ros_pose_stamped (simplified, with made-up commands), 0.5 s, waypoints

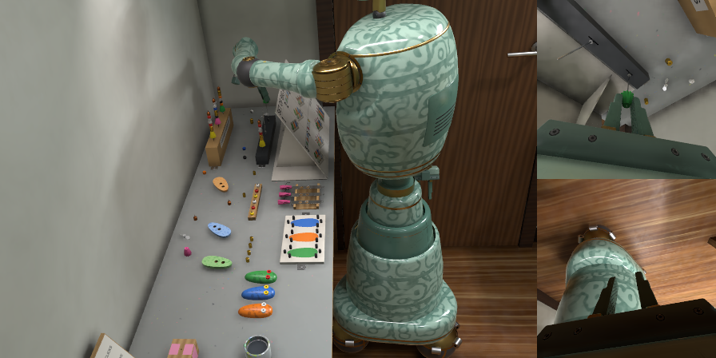R 52 -325 470, -23 30 -93, -80 -60 1, 30. L 564 2 943, -11 -23 -97, 91 -42 -1, 16. Base. Camera -776 1351 1866, 59 -58 -56, -75 -66 -11
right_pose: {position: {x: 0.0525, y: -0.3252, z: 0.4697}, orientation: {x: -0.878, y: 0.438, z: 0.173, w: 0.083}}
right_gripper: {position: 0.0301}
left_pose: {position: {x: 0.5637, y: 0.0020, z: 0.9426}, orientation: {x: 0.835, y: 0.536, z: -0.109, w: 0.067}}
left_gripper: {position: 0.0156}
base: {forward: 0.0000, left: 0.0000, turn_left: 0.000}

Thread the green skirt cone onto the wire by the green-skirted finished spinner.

right_pose: {position: {x: 0.0524, y: -0.3251, z: 0.4698}, orientation: {x: -0.878, y: 0.438, z: 0.173, w: 0.083}}
left_pose: {position: {x: 0.5640, y: 0.0022, z: 0.8792}, orientation: {x: 0.835, y: 0.535, z: -0.109, w: 0.068}}
left_gripper: {position: 0.0000}
base: {forward: 0.0002, left: -0.0001, turn_left: 0.000}
